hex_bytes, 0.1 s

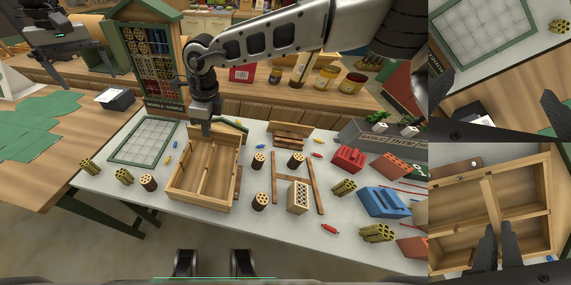R -23 305 313, 1 100 0, 23 0 97, 7. L -362 188 413, 0 100 0, -80 0 -60, 110. Base. Head 0 49. Camera 442, 0 75 66, 100 0 0

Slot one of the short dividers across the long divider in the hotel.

8017FD83D800800800FFF800800800800800800000800800800800800
